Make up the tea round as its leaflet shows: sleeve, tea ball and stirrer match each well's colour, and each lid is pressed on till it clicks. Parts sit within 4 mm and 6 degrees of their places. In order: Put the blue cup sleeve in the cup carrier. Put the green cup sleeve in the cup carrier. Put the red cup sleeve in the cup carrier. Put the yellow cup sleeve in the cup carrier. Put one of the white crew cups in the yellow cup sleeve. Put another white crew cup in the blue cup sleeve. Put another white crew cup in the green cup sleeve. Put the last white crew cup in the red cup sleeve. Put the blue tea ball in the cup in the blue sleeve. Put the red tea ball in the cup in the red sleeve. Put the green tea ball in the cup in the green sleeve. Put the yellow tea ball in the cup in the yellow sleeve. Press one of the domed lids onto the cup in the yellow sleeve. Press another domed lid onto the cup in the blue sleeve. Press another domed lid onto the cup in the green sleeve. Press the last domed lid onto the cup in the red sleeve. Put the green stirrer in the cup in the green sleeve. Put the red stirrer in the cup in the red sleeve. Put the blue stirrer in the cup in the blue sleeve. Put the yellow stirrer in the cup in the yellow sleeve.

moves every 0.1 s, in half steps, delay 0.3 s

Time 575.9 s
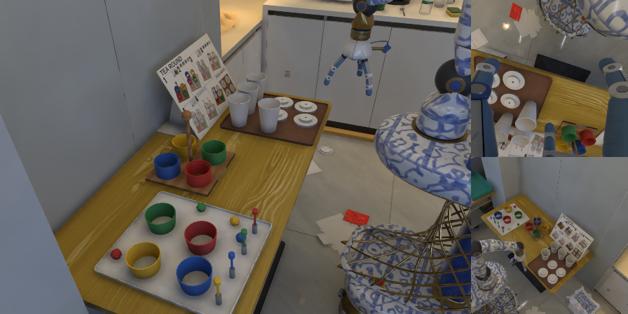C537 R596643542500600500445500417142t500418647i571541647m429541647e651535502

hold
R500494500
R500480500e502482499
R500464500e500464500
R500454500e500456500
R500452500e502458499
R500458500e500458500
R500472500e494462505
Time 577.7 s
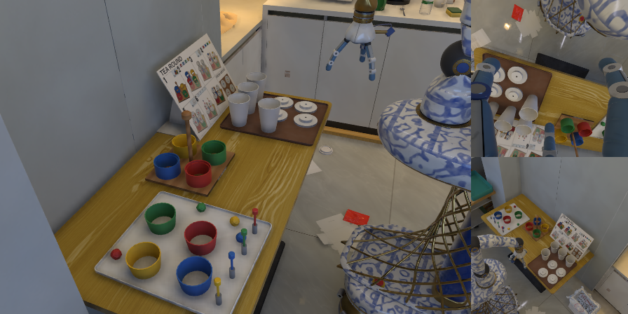C537 R596630541500600500445500417142t500418647i571541647m429541647e650522502

B529521512
B534525514
B538528516
B542531517
B545533518
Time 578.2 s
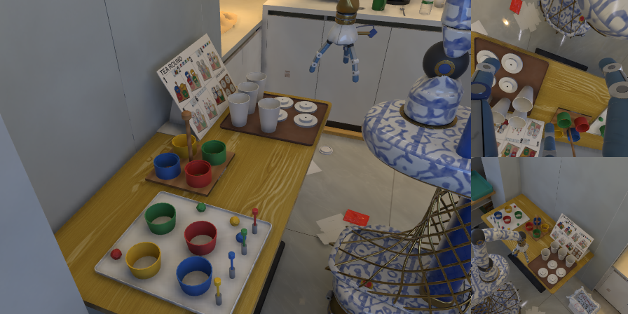C537 R577630538500600499448500414142t500418647i571541647m429541647e633522500

B547534518
B547535519
B547535519
B545534518
B543532517
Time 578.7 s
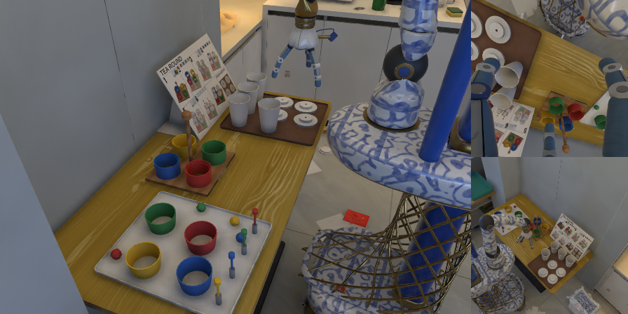C537 R544630530500600500454500411142t500418647i571541647m429541647e603522496

B540529516
B536526515
B531523513
B526519510
B520514508
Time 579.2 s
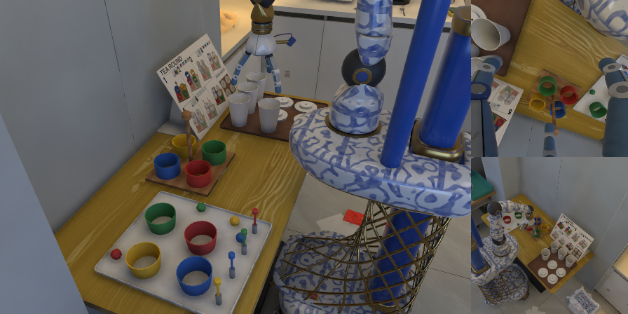C537 R514630520501600500460500408142t500418647i571541647m429541647e575522490

B513509506
B507505503
hold
hold
hold
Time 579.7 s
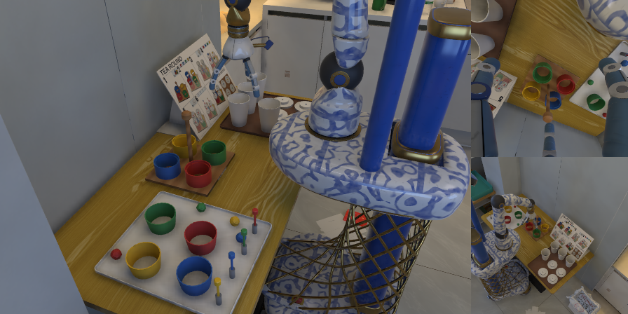C537 R501630515501600500462500407142t500418647i571541647m429541647e563522487

hold
R495506484t500501500i499500500m501500500
R491514466500502500500t500507500i494497500m506497500
R488520450500504500500t500512500i490494500m510494500
R485522440500504500500t500511500i491494500m509494500
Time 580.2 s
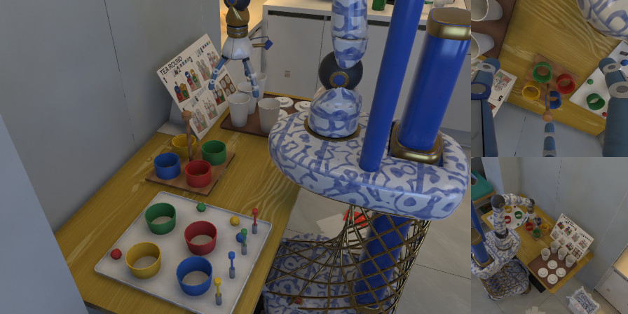C537 R501630514500600500462500407142t500418647i571541647m429541647e563522487

R481528425500506500500t500509499i491495499m509495499
R478534415498506501500t500506500i491495500m509495500
R476536409498506501500t500505500i492495500m508495500
R476538404498508501500t500505500i496498500m504498500
R474540400498510501500t500506500i497498500m503498500
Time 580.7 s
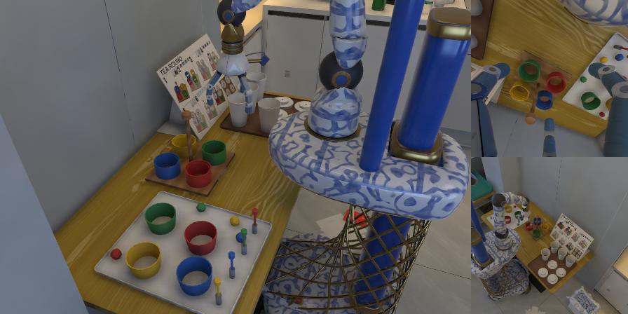C537 R497637496501600500458501409115t500434647i556532647m444532647e558522486

R474540400498510501500t500504501i490494500m510494500
R475538402498508501500t500498500i499499500m501499500
R475538402497508503500t500501500
R475538402497510503500
R474540400498510501500
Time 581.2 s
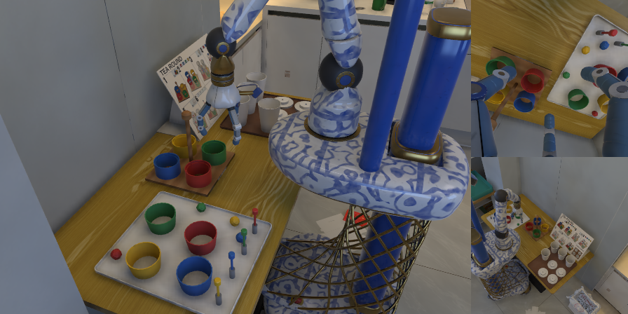C537 R490648470501600501451501413096t500440647i547527647m453527647e544525481

R474540400498510501500
R474540400498510501500
R475540402498508501500
R475540402498508501500
R475540405498510501500
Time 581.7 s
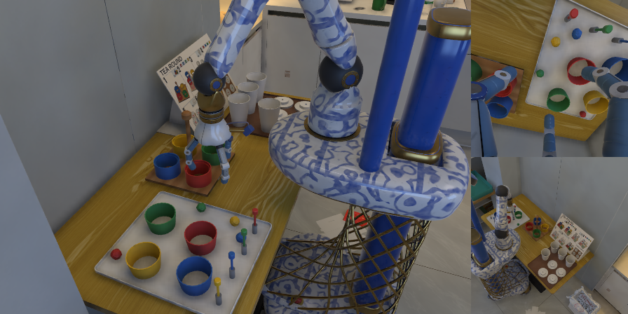C537 R484659444501600501443501418101t500441647i550529647m449529647e528533470

R473542403497510503500e469548433
R473542403497508503500
R475542405498508501500
R475542412500508503500
R479540419500506503500
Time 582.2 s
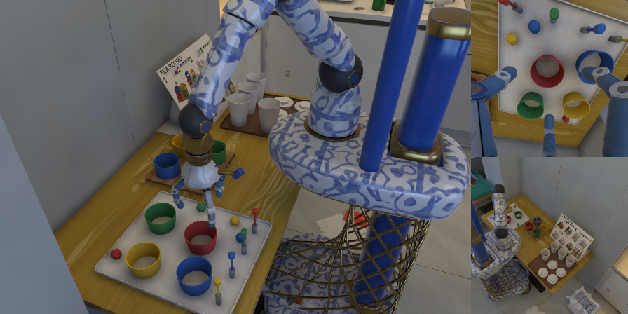C537 R478670417501600500436501423101t500441647i550529647m449529647e518546452

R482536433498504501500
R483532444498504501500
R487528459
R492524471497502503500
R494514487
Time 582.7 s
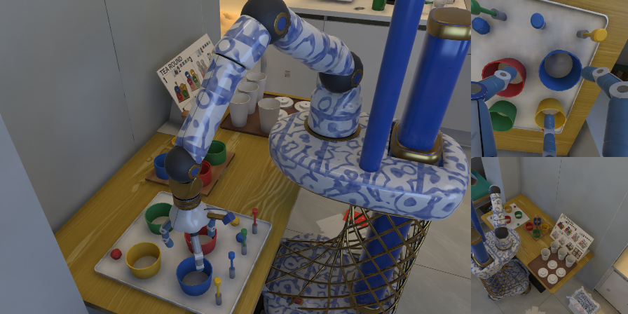C537 R473680397501600501432501427101t500441647i551529647m449529647e513561438

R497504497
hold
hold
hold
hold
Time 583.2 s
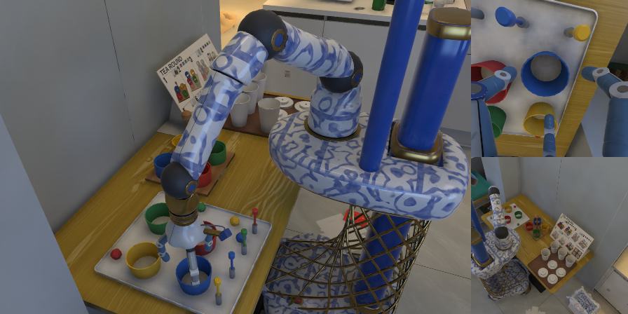C537 R472684393500600500431500428101t500441647i551529647m449529647e512565436

R498496510500516500500
R494494518500532500500
R493498521500538500500
R495504517500538500500
R497512513500538500500
